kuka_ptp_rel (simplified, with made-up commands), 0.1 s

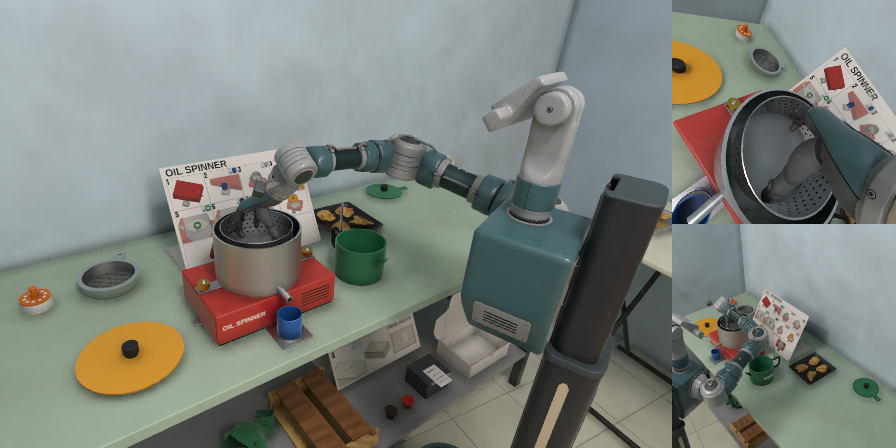R joints 100 1 -86 78 67 -84 70, 577 181 962, -6 0 -100, 99 14 -6, 96, tips 14 -16 121, 23 123 116, 4 99 125, -14 123 114, -31 82 111. Torso joints 566. Base. Camera -85 820 1488, 50 -73 -46, -80 -59 6

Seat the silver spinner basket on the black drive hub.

PTP_REL {A1 -0.12, A2 0.21, A3 -0.06, A4 0.44, A5 -0.11, A6 -0.01, A7 0.24}
